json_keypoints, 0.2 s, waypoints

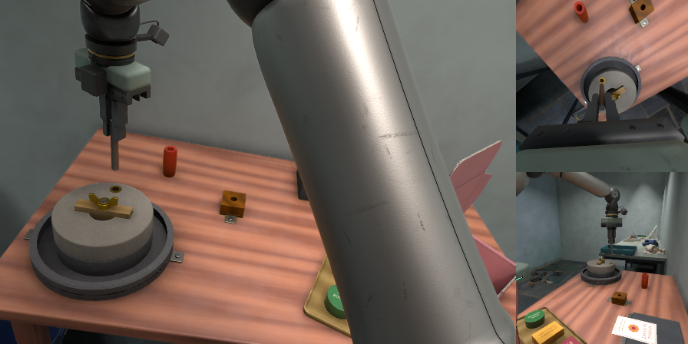R 510 390 1009, 0 0 -100, -50 -87 0, 11. Camera -54 196 1363, 82 -7 -56, 4 -98 18
{"arm": {"points": [510.6, 390.7, 1129.5, 518.2, 403.8, 1009.4, 502.8, 376.9, 1009.5]}}

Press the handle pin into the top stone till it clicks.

{"arm": {"points": [510.7, 391.0, 1112.4, 515.5, 399.2, 992.4, 505.5, 381.6, 992.5]}}
